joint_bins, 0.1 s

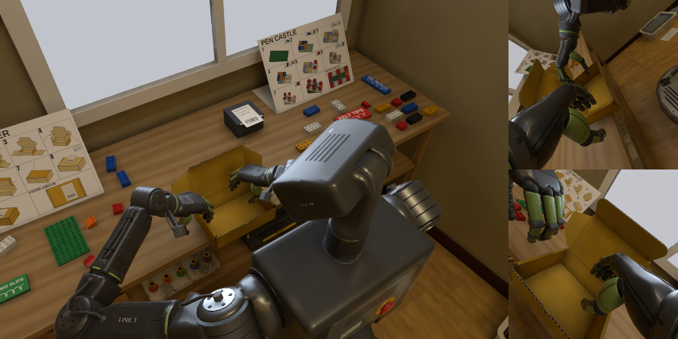R joints 19 23 -30 120 19 -70 23, 477 -71 108, 21 19 -96, 90 35 27, 54, tips 15 12 124, 21 81 125, 4 81 125, -13 82 122, -28 84 109. L joints 57 46 -62 107 88 -64 -35, 437 105 130, 7 -2 -100, -9 100 -3, 54, tips 15 -13 124, 21 -81 125, 4 -81 125, -13 -81 122, -27 -84 109. Torso joints 405. Base. Camera -212 334 1082, 57 -37 -73, -55 -84 0

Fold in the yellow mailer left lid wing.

133 123 122 116 126 120 127 143 128 128 128 128 128 128 128 128 128 128 128 128 128 128 128 126 134 130 131 127 130 132 143 128 128 128 128 128 128 128 128 128 128 128 128 128 128 128 128 128 128 128
